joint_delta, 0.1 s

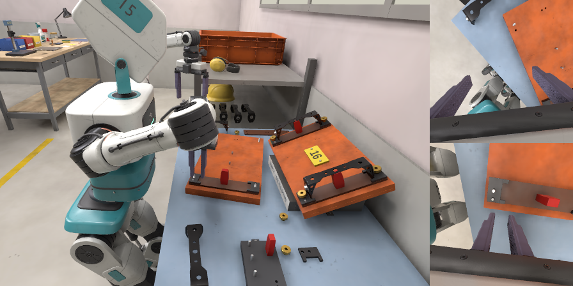R joints 119 23 -102 122 -67 76 16, 311 -49 955, 0 0 -100, 98 -22 0, 27. L joints 11 119 24 122 134 -101 100, 270 331 1109, 0 0 -100, 87 -50 0, 128. Torso joints 315. Base. Camera 328 -824 1497, 5 88 -47, 100 -3 4

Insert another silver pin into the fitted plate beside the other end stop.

R507595485507498533423500 L500501500500500499500500 B500500500
